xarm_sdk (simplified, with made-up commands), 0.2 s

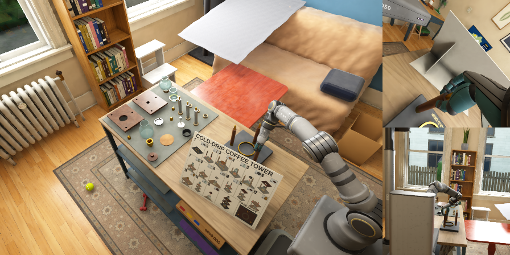R 504 -117 155, 0 0 -100, -8 100 0, 12, tips 13 25 104, 18 50 105, 4 50 106. Base. Camera 284 579 1063, 46 -47 -75, -72 -70 -1
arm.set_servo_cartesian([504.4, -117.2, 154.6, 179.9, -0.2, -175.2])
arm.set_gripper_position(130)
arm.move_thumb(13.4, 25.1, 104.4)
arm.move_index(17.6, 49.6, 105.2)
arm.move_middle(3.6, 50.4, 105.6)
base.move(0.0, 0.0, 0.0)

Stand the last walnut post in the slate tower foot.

arm.set_servo_cartesian([506.2, -116.2, 155.9, 179.9, -0.2, -210.2])
arm.set_gripper_position(2)
arm.move_thumb(12.9, 38.3, 100.5)
arm.move_index(17.3, 42.0, 102.6)
arm.move_middle(4.3, 42.2, 101.9)
base.move(-0.1, 0.2, 0.0)
